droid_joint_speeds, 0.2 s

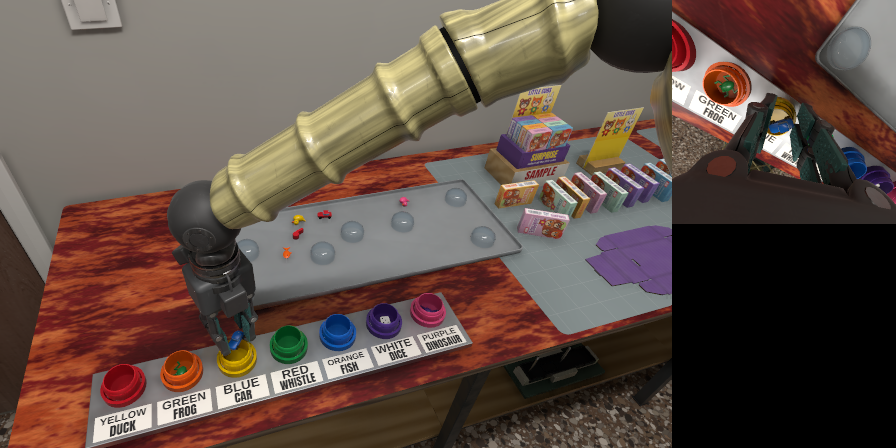R joints 126 4 50 101 -54 -55 55, 665 138 71, 1 -1 -100, 28 -96 1, 30. Torso joints 507. Camera 238 147 647, 70 -29 -66, -35 -94 3

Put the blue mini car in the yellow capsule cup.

[0.01, -0.05, -0.02, 0.05, 0.01, 0.07, 0.14, 0.81, 0.000]
